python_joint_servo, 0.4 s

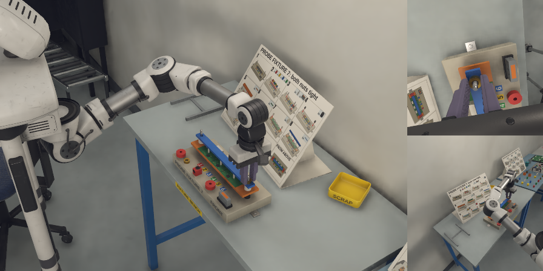R joints -13 110 86 87 70 94 6, 703 -294 108, 0 0 -100, -99 -16 0, 19. Torso joints 536. Base. Camera 178 -1259 1097, 30 74 -61, 93 -37 0
arm.servo_j([-0.232, 1.918, 1.507, 1.511, 1.226, 1.648, 0.104])
arm.gripper.move(0.019)
torso.move(0.536)
base.move(0.000, 0.000, 0.000)

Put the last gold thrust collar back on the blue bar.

arm.servo_j([-0.231, 1.921, 1.504, 1.508, 1.223, 1.652, 0.106])
arm.gripper.move(0.032)
